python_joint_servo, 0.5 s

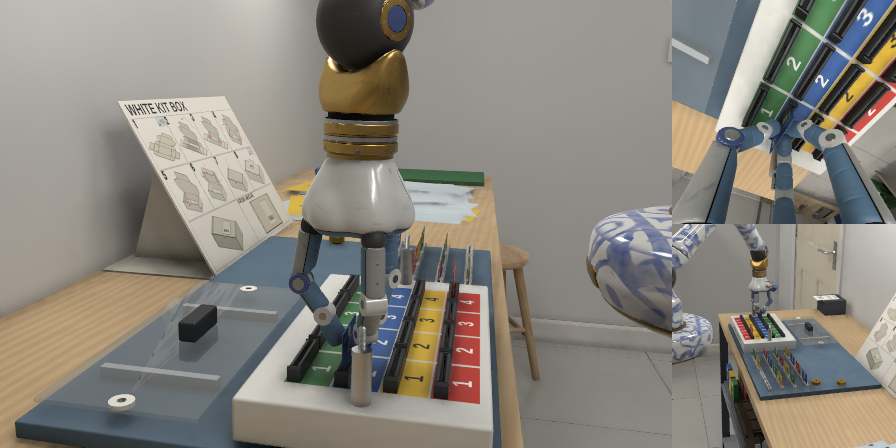R joints -25 43 18 95 -18 45 -128, 457 309 93, 1 0 -100, -100 0 -1, 8, tips 0 -14 147, 9 6 147, -9 6 147. Torso joints 521. Base. Camera 360 818 298, 21 -95 -21, -97 -22 2
arm.servo_j([-0.438, 0.743, 0.319, 1.651, -0.318, 0.790, -2.238])
arm.gripper.move(0.008)
arm.move_thumb(0.000, -0.014, 0.147)
arm.move_index(0.009, 0.006, 0.147)
arm.move_middle(-0.009, 0.006, 0.147)
torso.move(0.521)
base.move(0.000, 0.000, 0.000)

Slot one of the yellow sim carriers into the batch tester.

arm.servo_j([-0.407, 0.620, 0.315, 1.704, -0.257, 0.848, -2.260])
arm.gripper.move(0.027)
arm.move_thumb(0.000, -0.022, 0.147)
arm.move_index(0.019, 0.011, 0.147)
arm.move_middle(-0.018, 0.010, 0.147)
